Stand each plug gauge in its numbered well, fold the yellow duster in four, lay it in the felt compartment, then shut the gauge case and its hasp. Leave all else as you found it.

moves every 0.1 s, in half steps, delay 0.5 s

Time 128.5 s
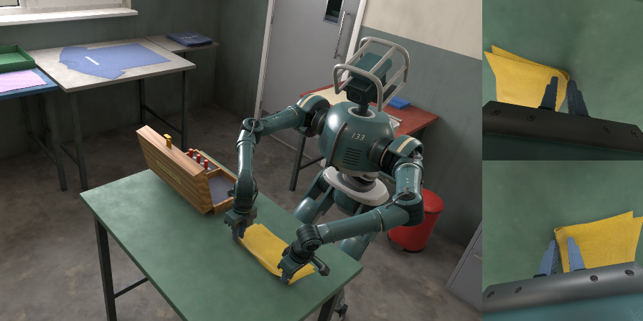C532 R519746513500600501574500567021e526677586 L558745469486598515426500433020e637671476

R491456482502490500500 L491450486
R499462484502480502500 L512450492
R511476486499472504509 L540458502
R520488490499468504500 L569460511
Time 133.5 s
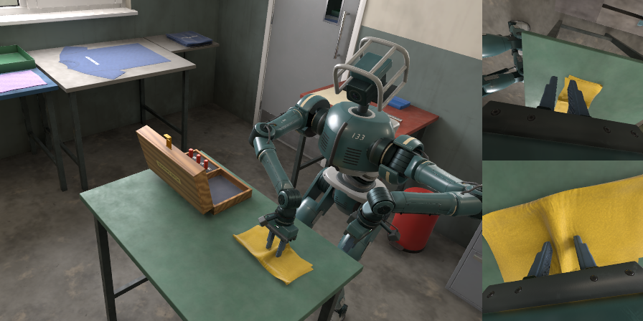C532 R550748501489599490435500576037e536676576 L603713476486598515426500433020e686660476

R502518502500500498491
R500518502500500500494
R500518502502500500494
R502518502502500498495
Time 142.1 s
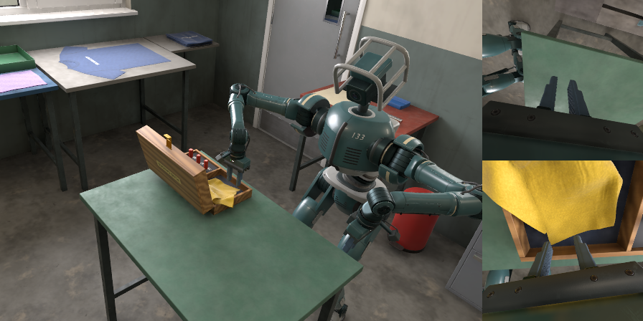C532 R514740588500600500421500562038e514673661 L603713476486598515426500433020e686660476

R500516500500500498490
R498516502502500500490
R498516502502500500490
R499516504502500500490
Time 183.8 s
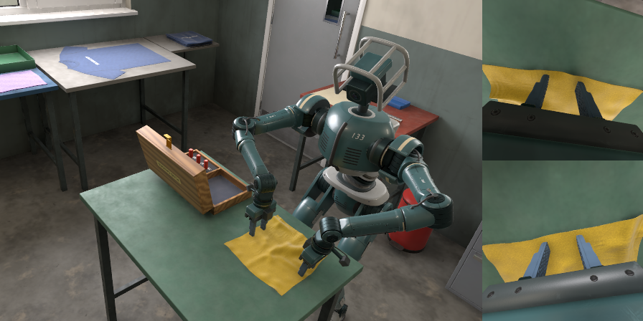C532 R537748526500600500573500568047e519682597 L577747482486598516426500432046e655668472

R498518500500500500490 L502514500500500498490
R498518502500500500490 L502514498502500498490
R498518502500500500490 L502514498502500498490
R498518502500500500491 L502514500500500498491
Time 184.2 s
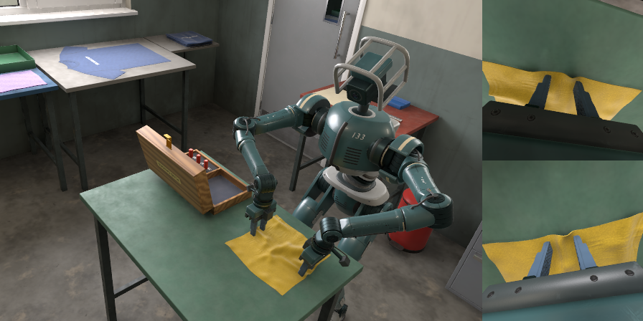C532 R537748526500600500573500568037e519682597 L576747482485598515427499432037e655668472

R498518502500500500492 L502514500500500498492
R498516502500500500495 L502512500500500498495
L502512498500500498495
hold
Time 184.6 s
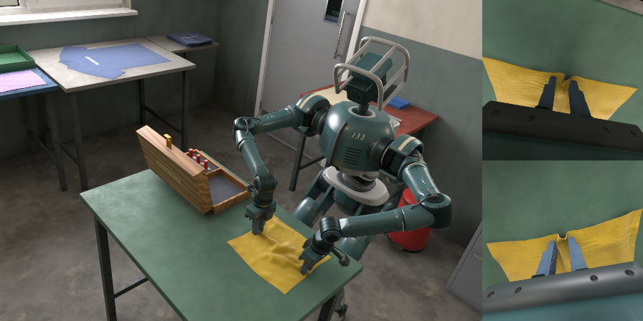C532 R537748525500600500573500568019e519682596 L576747482485598515427499432018e655668472

hold
hold
R500516502502502500490 L502512500500500498490
hold
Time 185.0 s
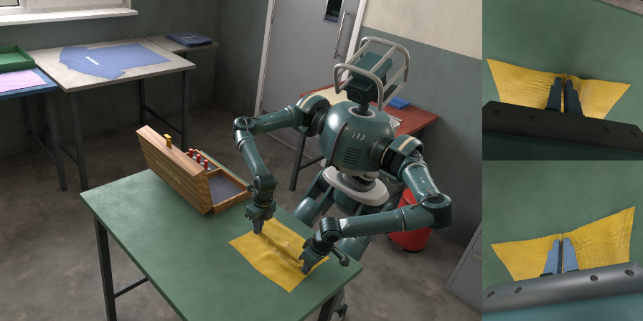C532 R537748525500600499573501568005e519682597 L576747482485598515427499432004e655668472

hold
R503510505 L506506501
R505502507 L507498503
R506488509 L509484508
R508474512 L508472510
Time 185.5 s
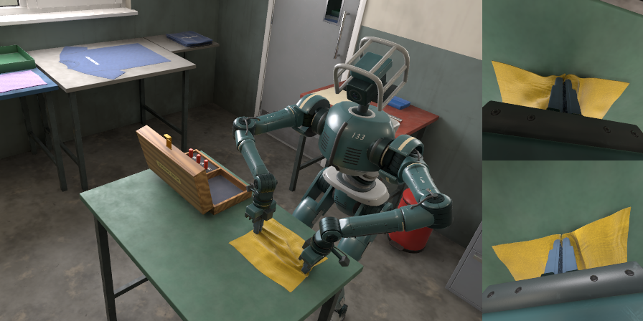C532 R537748525500600499573501568003e519682597 L576747482485598515427499432003e655668472

R509470508 L509470508
R505480505 L505480505
R502492502 L502490502
hold
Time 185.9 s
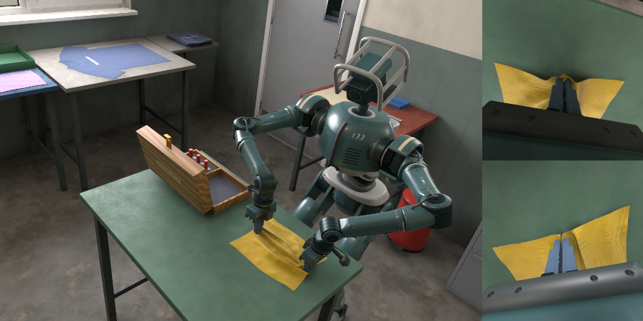C532 R537748525499600499574501568003e519682597 L577747482486598515427500432003e656668472

hold
R500500500
hold
R502498500 L502500500
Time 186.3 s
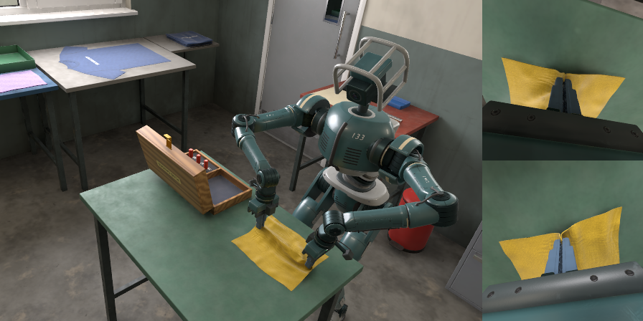C532 R539743527500600500574500568003e518679598 L579742484486598515427500432003e658666472

R506490503 L505490505
R509478508 L511478508
R517458518 L517456516
R524440523 L524440523502502500500e532470504
R526426525 L524426525
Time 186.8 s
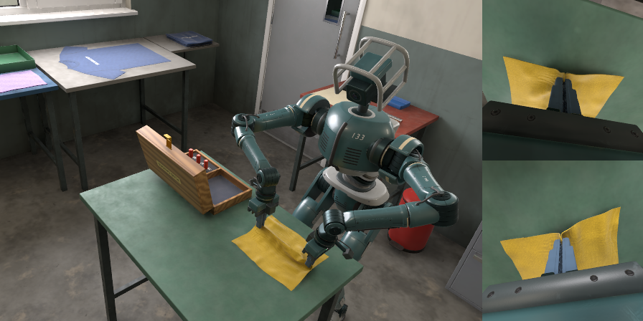C532 R539743528500600500574500568003e518679598 L579742484486598515427500432003e658666472

R522420523e498452510 L524422521
R519418518 L519418518
R516420513 L515418515
R510432510 L510430510
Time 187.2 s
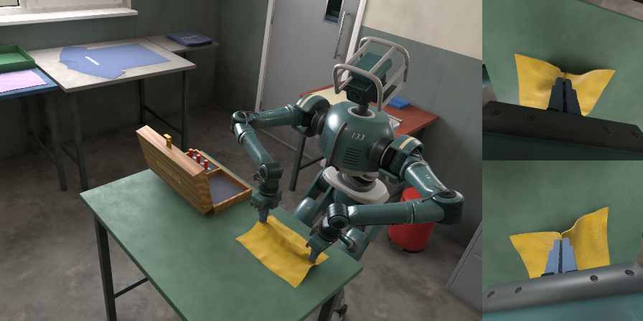C532 R542736530500600500574500568003e517677600 L581735486486598515427500432003e661664472

R505450507 L505450505500500500500
R498478500 L498480498e499484504
R492506490 L491508492e492494500
R483534482 L483532484
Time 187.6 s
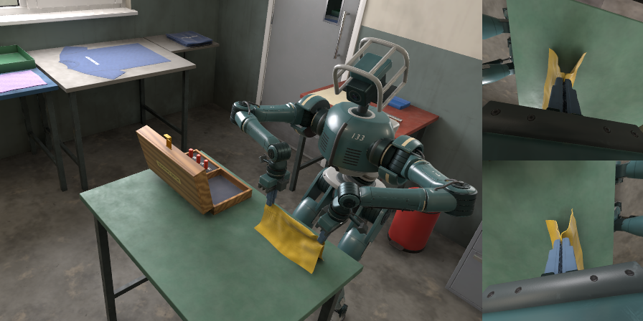C532 R546721534500600499574501568003e517667602 L586720490486598515427500432003e668657474

R476550477 L476550477
R470554474 L471554472
R467550469 L465552469
R464548466 L464548466
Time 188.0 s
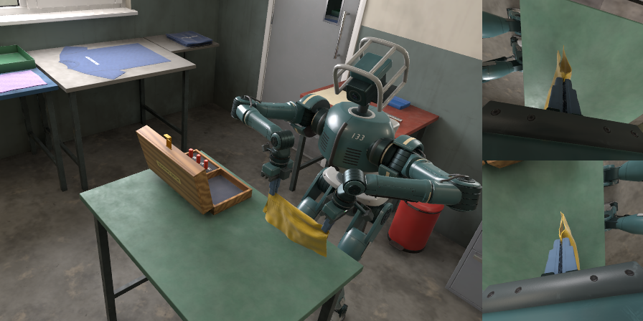C532 R547710535500600500574500568003e517662603 L587709491486598515427500432003e670653475

R462546464 L462546464
R462546464 L462546464
R462546464 L462544464
R462542464 L462542464
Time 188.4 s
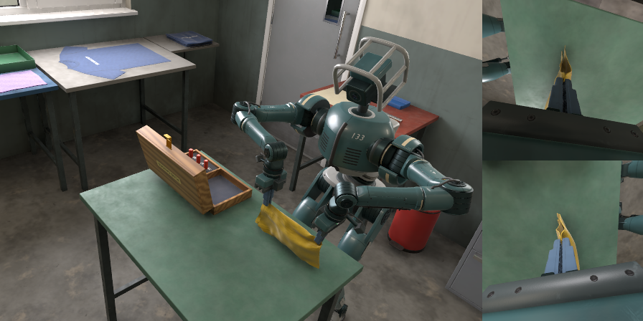C532 R542720530500600500574500568003e517667601 L581719486486598516427500432003e665656474

R464540464 L464540466
R466538465 L464540466
R465538469 L466538467
R463534468 L465534469e453518509
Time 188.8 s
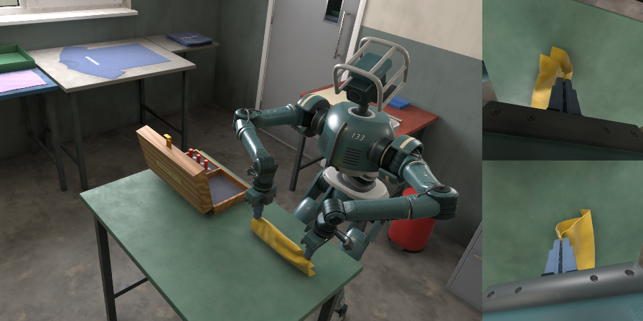C532 R535729524500600500574500568003e519672596 L574728480486598516427501432003e656661473

R467532469 L467532471
R474526475 L474526475
R481520480500500500518 L483520482500500500517
R490510490 L490510490
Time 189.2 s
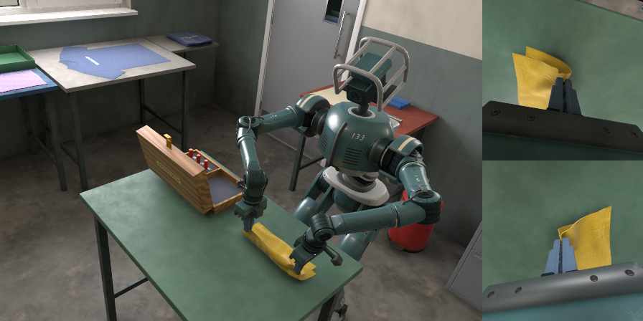C532 R526739515500600500574500568003e523677590 L565738471486598516427500432003e647666474

hold
hold
R500496500 L500498500
R495488495 L497488495
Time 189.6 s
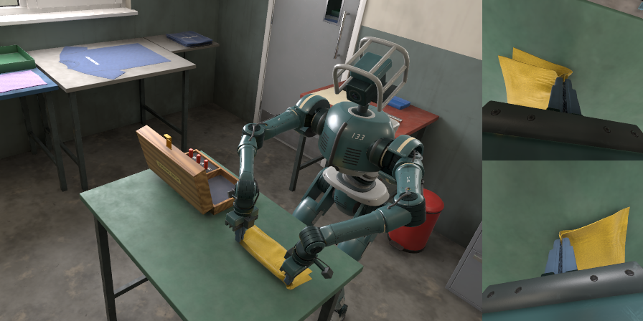C532 R520745510500600500574500568003e528681584 L559744466486598516427500432003e638671476

R492476490500498500500 L491476492
R489462484500494502500 L486462487
R489456482500490502500 L491452486
R499464484501482504500 L514452492
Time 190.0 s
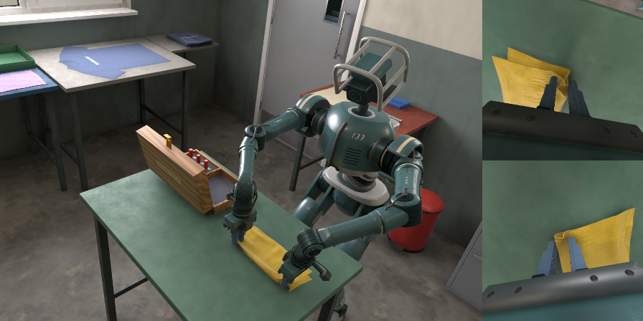C532 R519746509500600500574500568021e530682582 L558745465486598516427500432020e636672476

R511476488501474506509 L540458502
R522486492501466506500 L569460511
R526492493501462506511 L586458519
R528494493500462508500 L595456523
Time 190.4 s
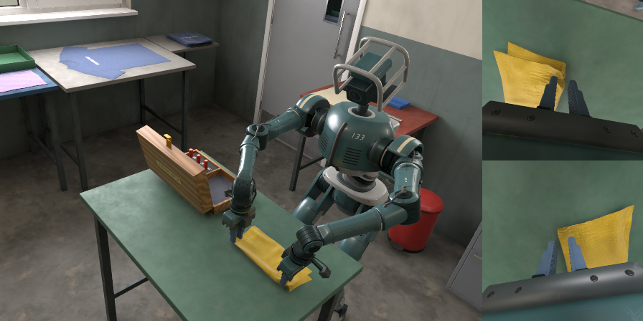C532 R517740506500600500572500570021e531680580 L556739463486598516427500432020e635671477

R528494493498462508505 L597456523e607474494
R526494493499464506500 L597456523e604478502
R526494493501464506504 L595458523
R530494492501462506500 L590462522
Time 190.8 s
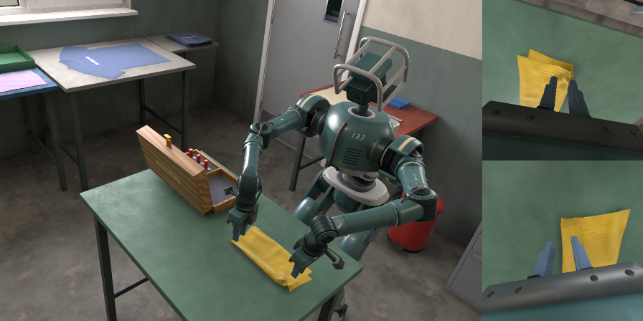C532 R520735504496600500556502583033e534677578 L567730464486598515427500432020e644665475

R528494491500462508505 L580466518
R526494493500462508500 L559474513
R528494493501462506504 L535484509
R528494493501464506500 L516492503
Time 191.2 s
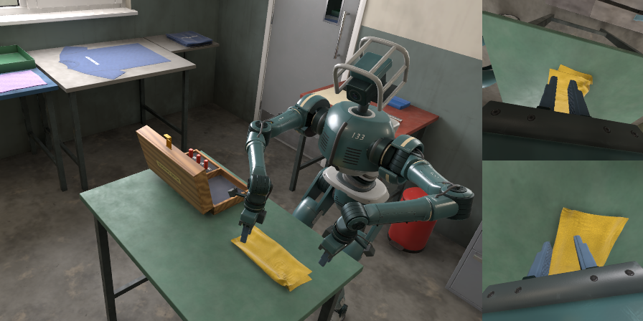C532 R525734502491600498531505595042e533675578 L587720469485598515427499432020e666660473

R528496491501464506505
R528494491501462506500 L500500500
R528494491501462506500
R530494492501462506500
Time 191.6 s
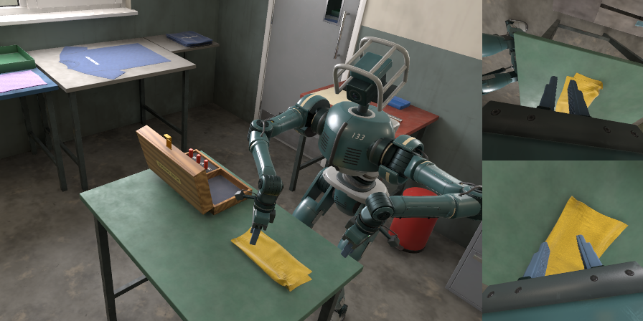C532 R531733501486599495503506600051e534674578 L602714472486598515427500432020e683661476

R530494492501462506500
R528494491498464508500
R528494493498464508500
R526494493501466506500
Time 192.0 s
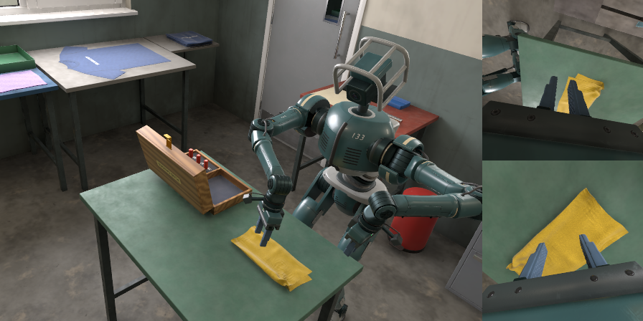C532 R537731499483598491475505597057e534672577 L603713472486598516427500432020e685661476

R524494494501470504500
R517496495501478504500
R511498498500486502500
hold
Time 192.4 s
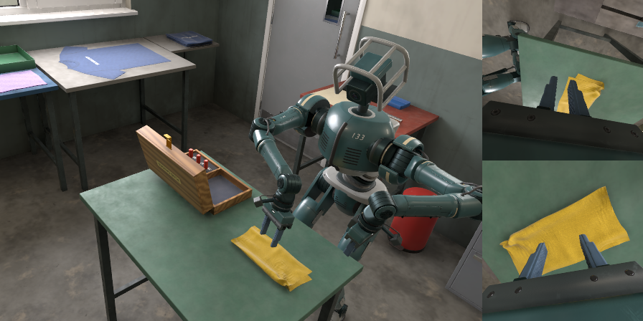C532 R544730497481597486450503586057e535671576 L603713472486598516427500432020e685661476

R500500498500498500500
hold
hold
R500512500
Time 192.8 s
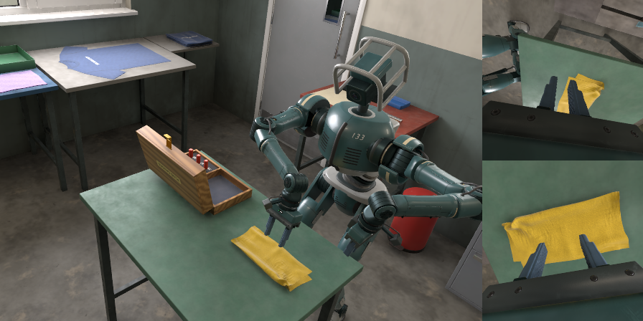C532 R548729496481597483433500575057e536670576 L603713472486598516427500432020e685661476

R500528498500500500495
R499552496
R499568496
R501570496
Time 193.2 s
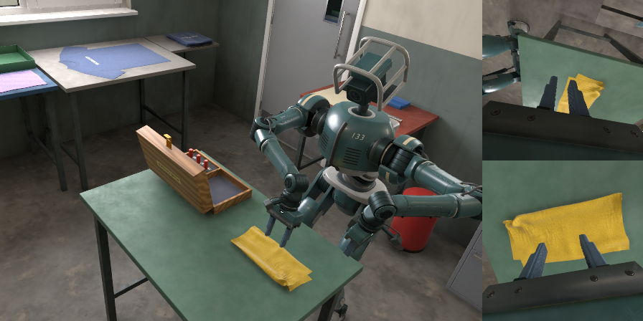C532 R548729496481597482432500573057e536670576 L603713472486598516427500432020e685661476

R500560498
R500544498
R500528500
R500516500
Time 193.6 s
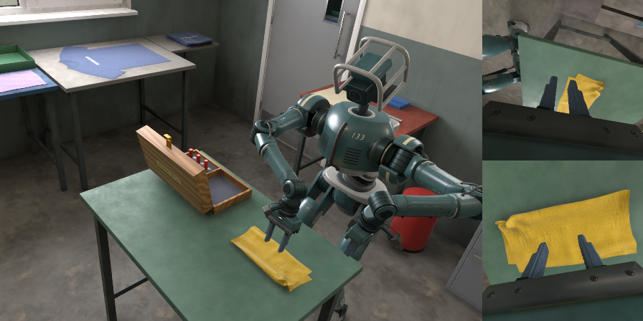C532 R548737495481597482432500573052e536673575 L603713472486598516427500432020e685661476

R500516500500500498490
R500516500500500498490
R500516500500500498490
R500516500500500498490
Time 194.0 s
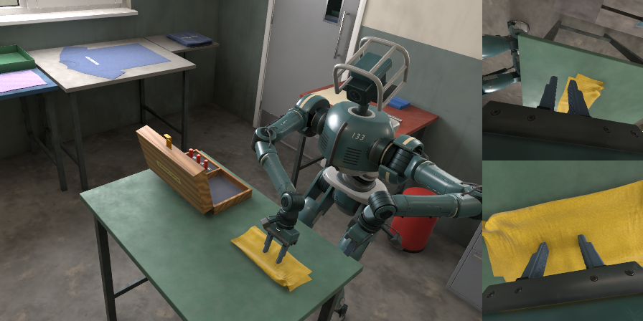C532 R548747495481597482432500573052e538680574 L603713472486598515427500432020e685661476

R500516500500500498490
R502516502500500498490
R502516502500500500490
R502516500500500500490
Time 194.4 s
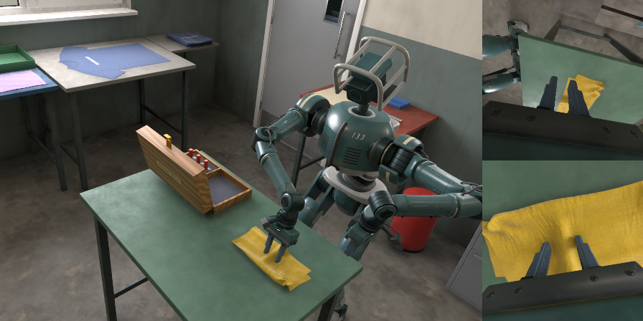C532 R548747495481596482432500573042e538680574 L603713472486598515427500432020e685661476

R502516500500500498490
R500516502502500498492
R500516502502500498493
R500516502502500498495
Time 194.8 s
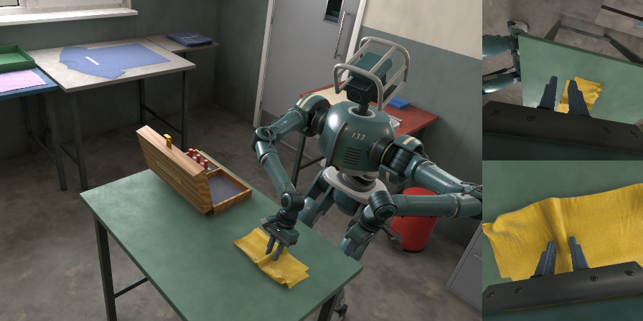C532 R548747495481596482432500574023e538680574 L603713472486598515427500432020e685661476

R500516502500500498495
hold
hold
R499508504
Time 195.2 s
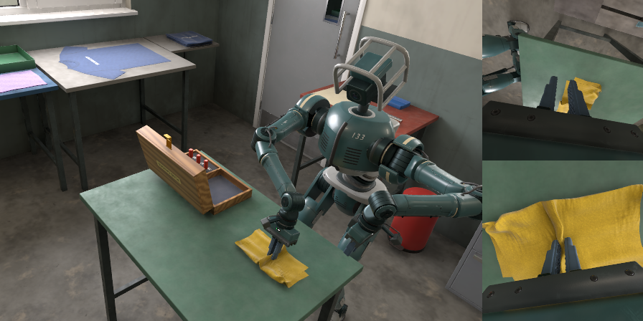C532 R548747494480596482432500573009e538680574 L603713472486598515427500432020e685661476

R499496504
R498480502
R498462500
R500460500
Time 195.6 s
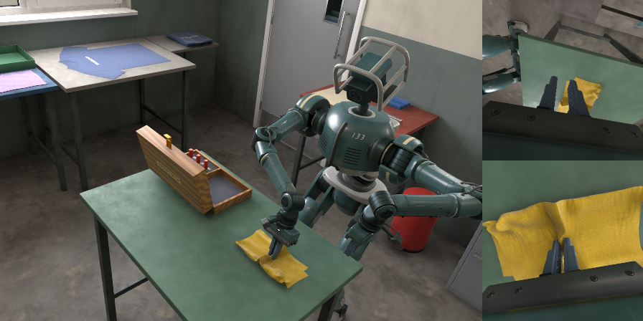C532 R548747494481596481432501573006e538680574 L603713472486598515427500432020e685661476

R500472502500500500490
R500486500
hold
R500500500
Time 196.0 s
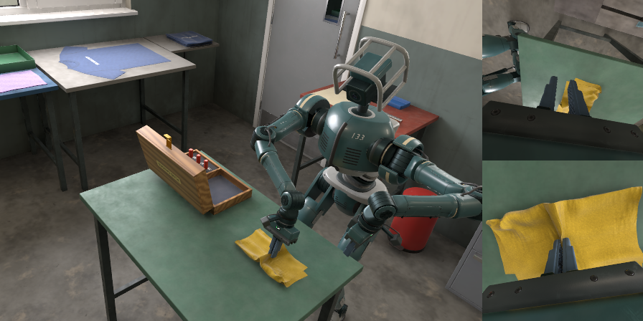C532 R548746495481597482432500573003e537679574 L603713472486598516427500432020e685661476

hold
hold
hold
R500490502
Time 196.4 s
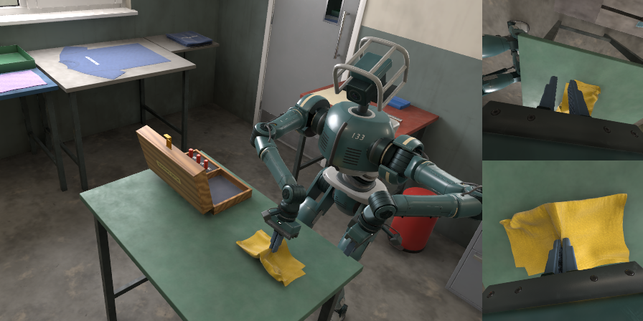C532 R548740495481597482432500573003e537675575 L603713472486598516427500432020e685661476

R497478504
R497458507
R496444509
R495434515502500498500
R492432521505500497500
R489434526505500497500
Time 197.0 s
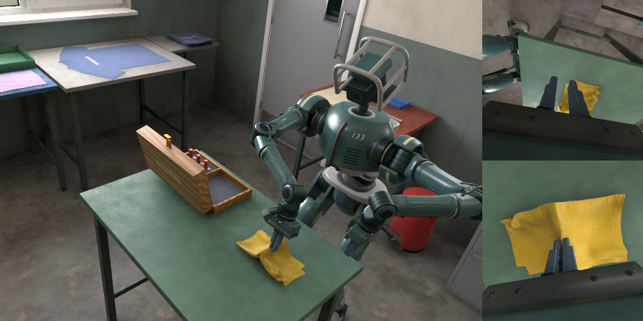C532 R548738495481597482432500573003e537675575 L603713472486598516427500432020e685661476

R488438530505502495500
R487442534507502493500
R487448536508500491500
R490462529507500493500
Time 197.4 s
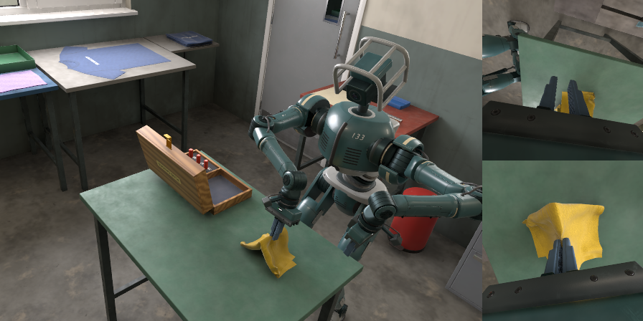C532 R547728497482597482432501573003e534669577 L603713472486598516427500432020e685661476

R492474519
R497488507502500498500
hold
hold
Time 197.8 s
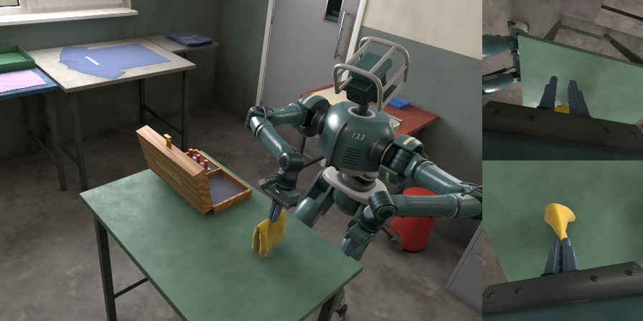C532 R544713504486598487432500574003e531662582 L603713472486598516427500432020e685661476

hold
hold
hold
hold
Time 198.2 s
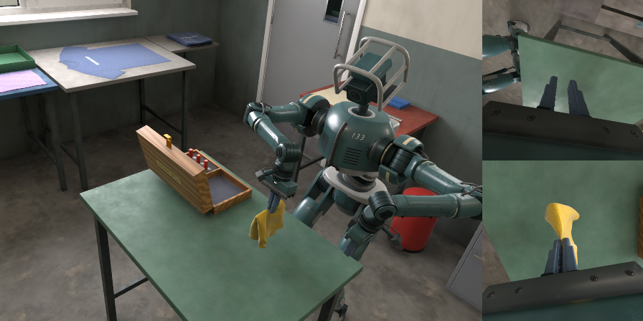C532 R543708508489599489432500574003e529660585 L603713472486598516427500432020e685661476

hold
hold
hold
hold
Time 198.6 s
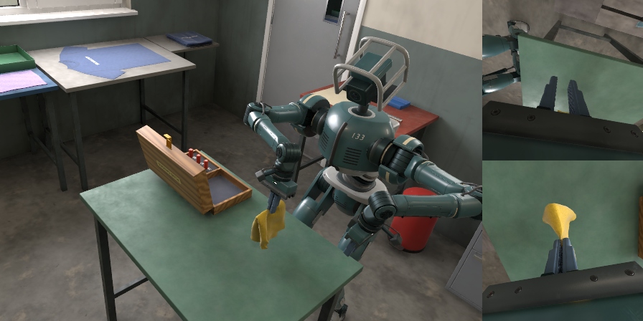C532 R543708508489599489432500574003e529660585 L603713472486598516427500432020e685661476

hold
hold
hold
hold
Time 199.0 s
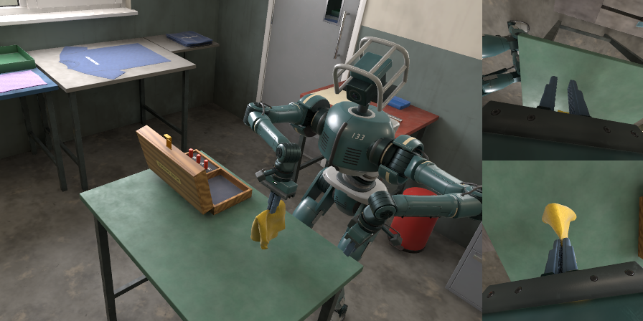C532 R543708508489599489432500574003e529660585 L603713472486598516427500432020e685661476

hold
hold
hold
hold
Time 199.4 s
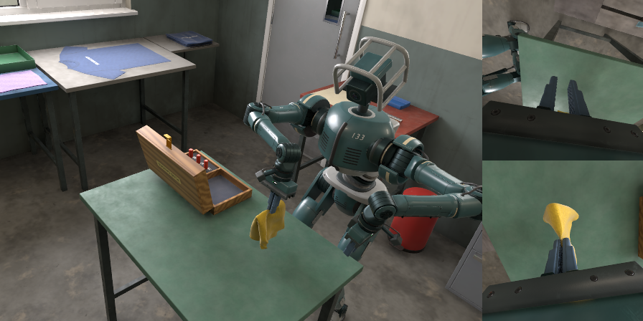C532 R543708508489599489432500574003e529660585 L603713472486598516427500432020e685661476

hold
hold
hold
hold
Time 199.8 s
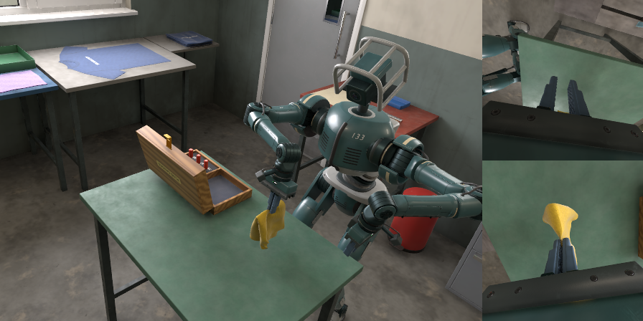C532 R543708508489599489432500574003e529660585 L603713472486598516427500432020e685661476

hold
hold
hold
hold
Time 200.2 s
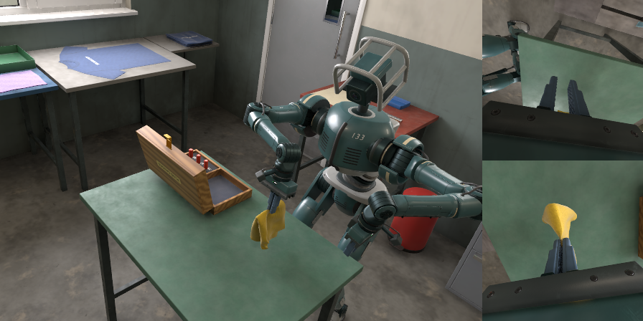C532 R543708508489599489432500574003e529660585 L603713472486598516427500432020e685661476

hold
hold
hold
hold
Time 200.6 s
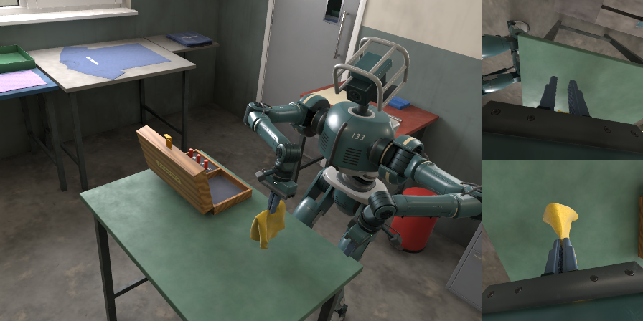C532 R543708508489599489432500574003e529660585 L603713472486598516427500432020e685661476

hold
hold
hold
hold
hold
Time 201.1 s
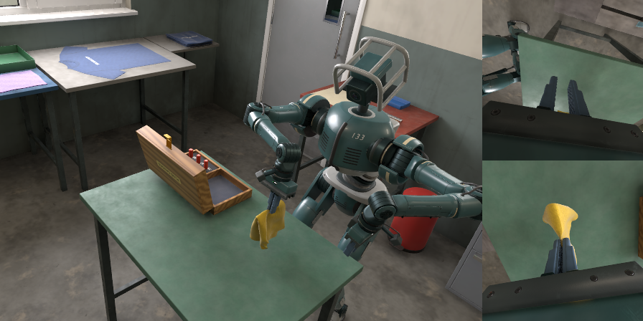C532 R543708508489599489432500574003e529660585 L603713472486598516427500432020e685661476

R493502513
R486504528498500502500
R476506550
R468508569497502504500
R464510579497502504500
R462512582497500504500
R461512584497500504500
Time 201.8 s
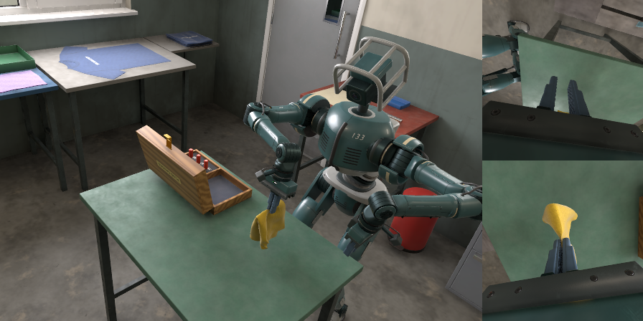C532 R543708508488599489432500574003e528660586 L603713472486598516427500432020e685661476

R461512584497500504500
R458514579497500504500
R456518577
R454522570500502502500
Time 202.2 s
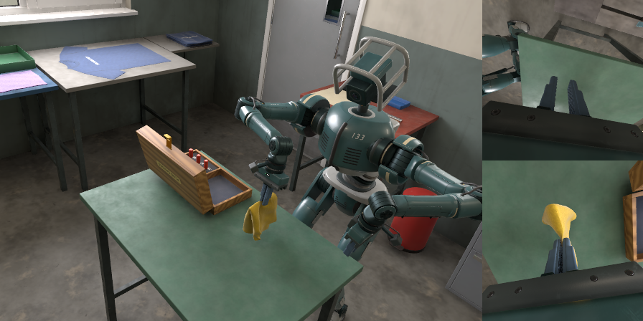C532 R537710522486598487433500574003e519660599 L603713472486598516427500432020e685661476

R450524566
R447528561
R446528559e498516571
R448530557e503512568
